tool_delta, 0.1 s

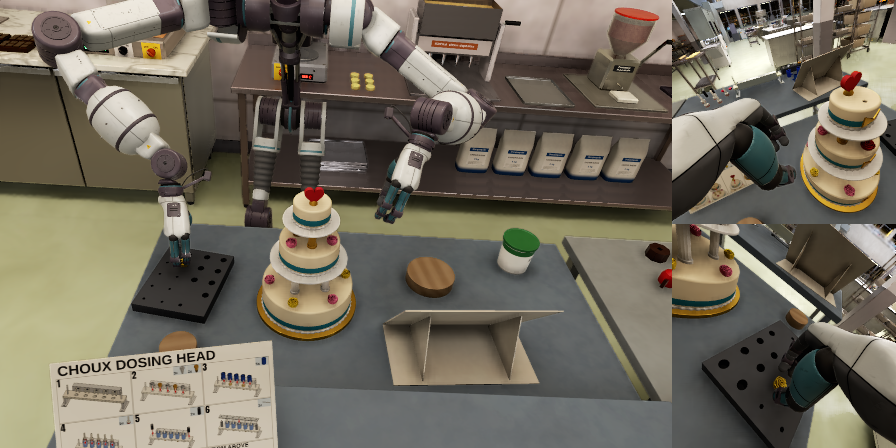R -354 951 1057, 0 100 0, 17 0 -99, 30, tips 21 33 154, 30 83 154, 6 83 155. L 172 713 1009, -35 94 0, 4 1 100, 38, tips 21 -29 153, 30 -88 154, 6 -87 154. Base. Camera 1021, 5 61 79, 100 -8 0

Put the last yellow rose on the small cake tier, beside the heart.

R500502519500500500500t500499499 L500499500500500500499t500500500 B500500500
